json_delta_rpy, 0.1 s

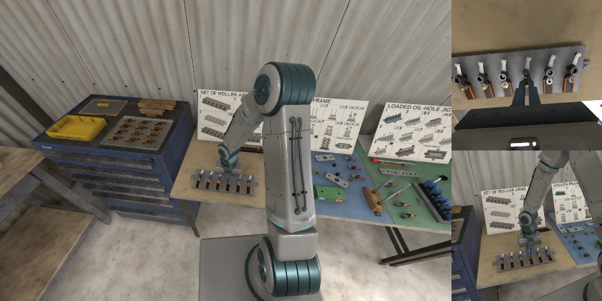R 444 99 48, -1 0 -100, -21 -98 0, 7. Base. Head -4 48. Camera 2 144 756, 67 -5 -74, -7 -100 0

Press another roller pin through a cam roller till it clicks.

{"arm": {"position": {"x": 0.0, "y": 0.0, "z": -1.1}, "grip": 0.16}}
